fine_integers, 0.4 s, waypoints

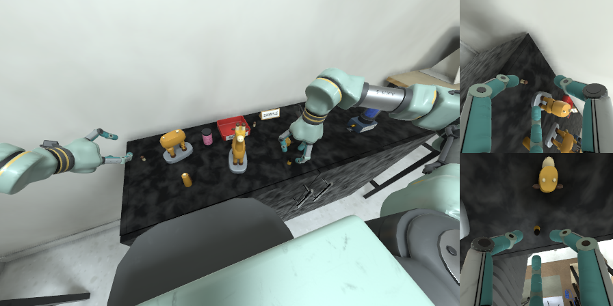R 360 -363 73, 1 0 -100, -67 -74 -1, 51, tips 0 -34 146, 29 17 146, -29 17 147. L 534 219 110, 66 -36 -66, 69 -6 72, 67, tips 0 42 147, 35 -21 146, -36 -21 146. Base. Camera 96 -26 506, 60 -21 -77, -33 -95 0
35957,-36314,7331,-29210,11342,-117,5147,0,-3388,14636,2941,1689,14650,-2883,1686,14659,53426,21876,10966,18174,14483,4041,6703,0,4152,14652,3545,-2057,14615,-3628,-2126,14600,0,0,0

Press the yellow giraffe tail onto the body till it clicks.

35927,-36329,6375,-29260,11357,-43,5169,0,-3406,14592,2919,1699,14655,-2935,1684,14616,53147,25936,8999,18335,14632,4325,6746,0,4103,14660,3545,-2048,14614,-3583,-2080,14604,8,6,1
